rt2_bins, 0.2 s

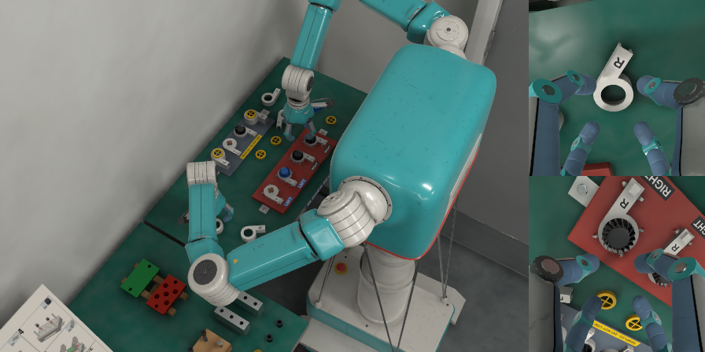R 358 -99 864, -1 1 -100, 19 98 1, 45, tips 0 -29 123, 29 0 123, 0 29 123, -29 0 123. L 428 259 845, 0 -1 -100, 85 52 0, 51, tips 0 32 123, 32 0 123, 0 -32 123, -32 0 123. Base. Camera -232 948 2415, 32 -46 -83, -86 -50 -6

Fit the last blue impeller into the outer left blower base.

0 134 84 127 128 128 129 163 128 128 128 128 128 128 128 128 128 128 128 128 128 128 128 128 128 128 153 128 128 128 128 128 128 128 128 128 128 128 128 128 128 128
